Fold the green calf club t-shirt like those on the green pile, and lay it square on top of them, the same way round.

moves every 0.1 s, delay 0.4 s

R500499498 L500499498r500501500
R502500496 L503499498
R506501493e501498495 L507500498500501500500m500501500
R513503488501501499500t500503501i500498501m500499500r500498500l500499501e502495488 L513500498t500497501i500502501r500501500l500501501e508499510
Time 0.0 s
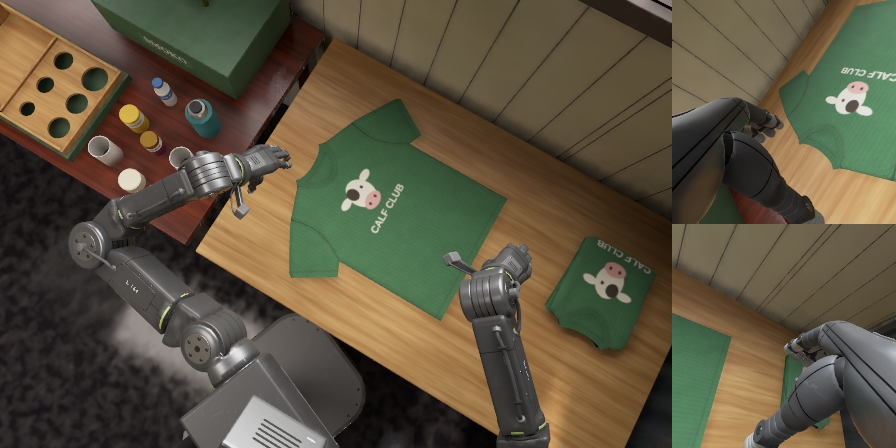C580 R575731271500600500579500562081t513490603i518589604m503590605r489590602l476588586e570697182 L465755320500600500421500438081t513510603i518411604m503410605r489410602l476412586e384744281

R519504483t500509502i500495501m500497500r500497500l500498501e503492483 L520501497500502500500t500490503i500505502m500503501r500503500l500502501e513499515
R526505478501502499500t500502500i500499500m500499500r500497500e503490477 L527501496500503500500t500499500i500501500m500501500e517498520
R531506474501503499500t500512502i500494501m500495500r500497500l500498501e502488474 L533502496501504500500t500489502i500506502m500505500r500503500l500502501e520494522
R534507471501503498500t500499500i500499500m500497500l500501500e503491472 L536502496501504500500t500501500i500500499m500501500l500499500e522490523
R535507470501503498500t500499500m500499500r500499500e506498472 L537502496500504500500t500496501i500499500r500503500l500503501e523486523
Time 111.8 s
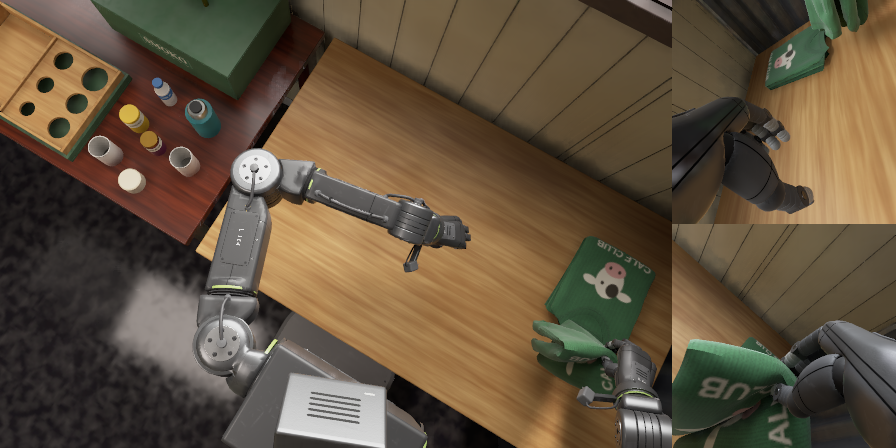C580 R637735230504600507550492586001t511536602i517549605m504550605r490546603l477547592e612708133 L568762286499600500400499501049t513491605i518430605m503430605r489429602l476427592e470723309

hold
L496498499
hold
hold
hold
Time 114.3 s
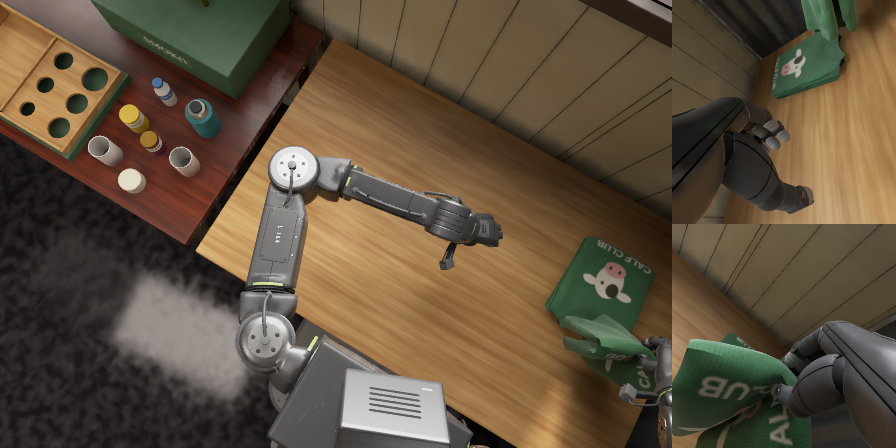C580 R644734231504600507550492586001t511536602i517549605m504550605r490546603l477547592e623708134 L575762287500600500400500501049t513491605i518430605m503430605r489429602l476427592e481723310

hold
hold
hold
hold
hold
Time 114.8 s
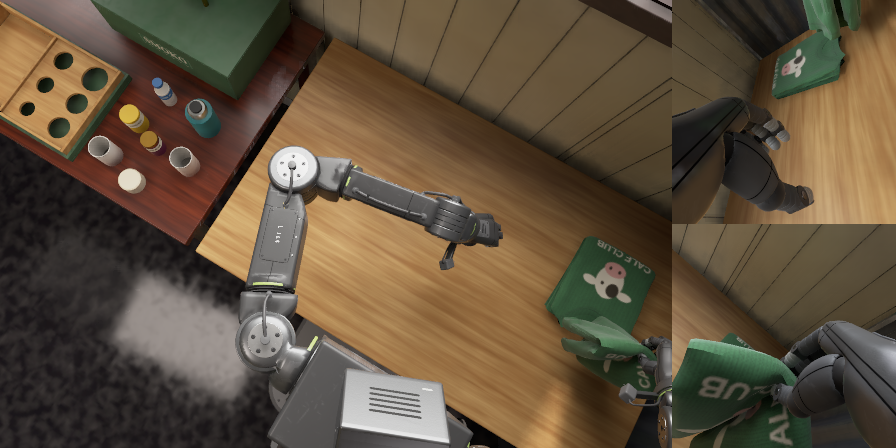C580 R644734231504600507550492586001t511536602i517549605m504550605r490546603l477547592e623708134 L575762287500600500400500501049t513491605i518430605m503430605r489429602l476427592e481723310

hold
hold
hold
hold
hold
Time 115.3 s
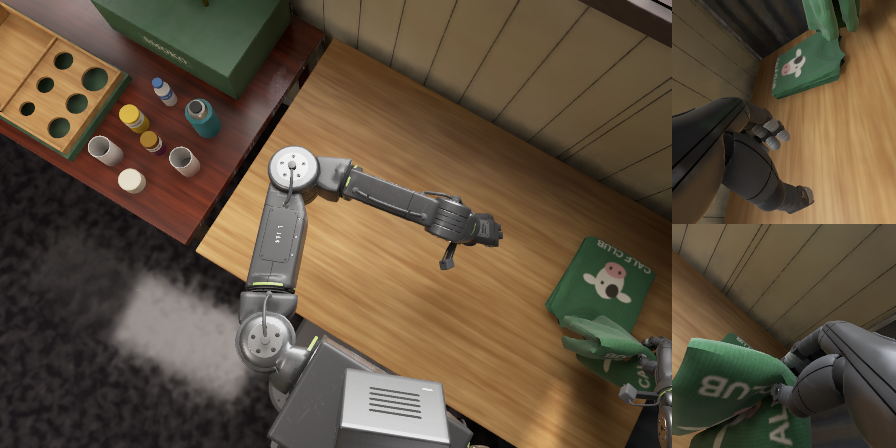C580 R644734231504600507550492586001t511536602i517549605m504550605r490546603l477547592e623708134 L575762287500600500400500501049t513491605i518430605m503430605r489429602l476427592e481723310

hold
hold
hold
hold
hold
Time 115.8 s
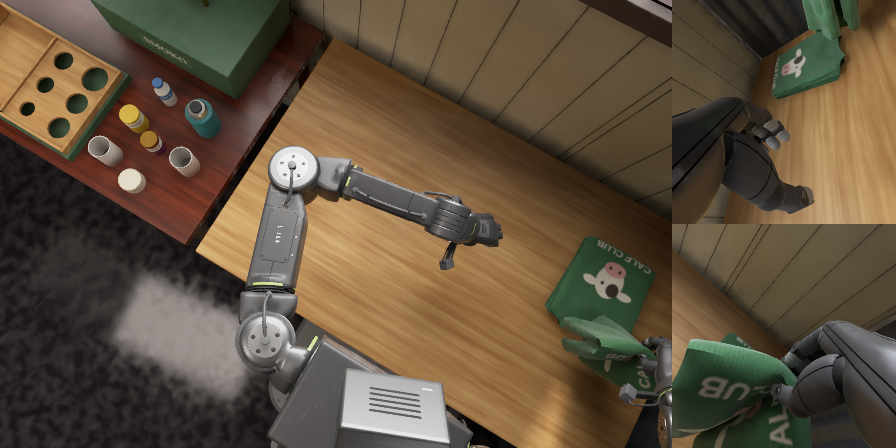C580 R644734231504600507550492586001t511536602i517549605m504550605r490546603l477547592e623708134 L575762287500600500400500501049t513491605i518430605m503430605r489429602l476427592e481723310

hold
hold
hold
hold
hold
hold
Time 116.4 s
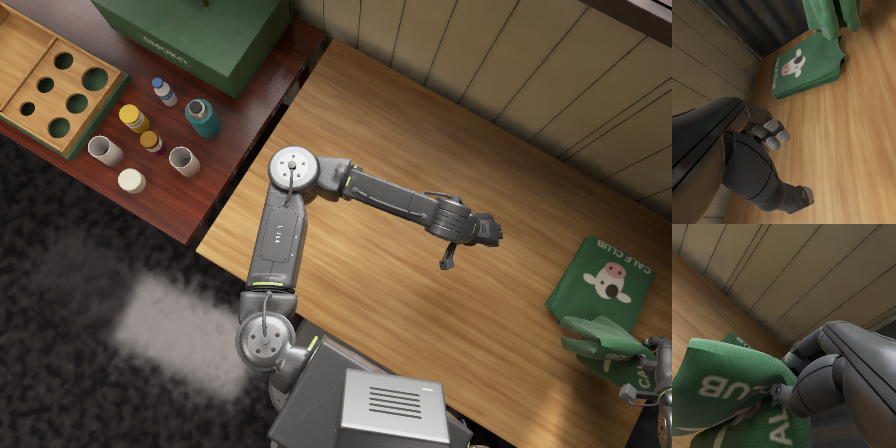C580 R644734231504600507550492586001t511536602i517549605m504550605r490546603l477547592e623708134 L575762287500600500400500501049t513491605i518430605m503430605r489429602l476427592e481723310

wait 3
L500494501500500498500
L502489503500501497500
L504480505500502494500
L506473508499502492500
L508466510499503490500
L510461512499503488500
L511458512499503487500
L511457513499503487500
